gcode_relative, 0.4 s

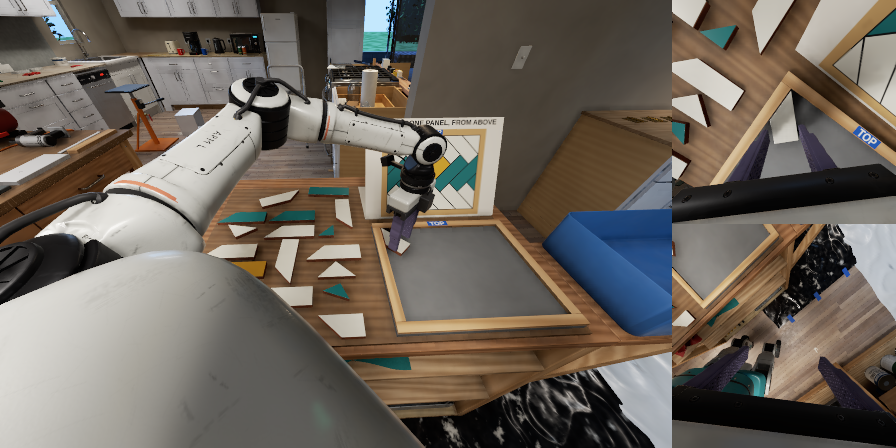R 299 -223 308, 0 0 -100, 0 -100 0, 128. L 549 246 55, 0 0 -100, 100 5 0, 54. Base. Head 46 42. Camera 128 60 493, 52 53 -67, 72 -70 0

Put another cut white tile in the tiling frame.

T2 G91 G1 X-32.2 Y56.1 Z24.6 A0.1 B0.3 C-20.1 S57.1
